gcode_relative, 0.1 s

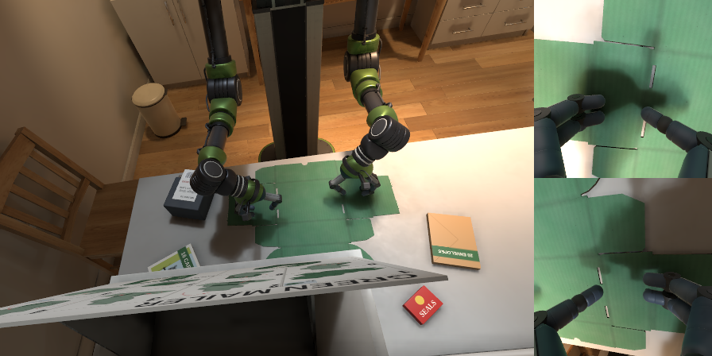R 568 -140 27, 1 20 -98, -1 -98 -20, 48, tips 0 -33 129, 12 32 131, -12 32 131. L 528 144 15, 18 0 -98, 2 -100 0, 43, tips 0 31 129, 12 -30 130, -12 -30 131. Base. Camera 965 -42 806, -55 -9 -83, 3 99 -12

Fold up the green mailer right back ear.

T1 G91 G1 X16.1 Y-2.7 Z-2.0
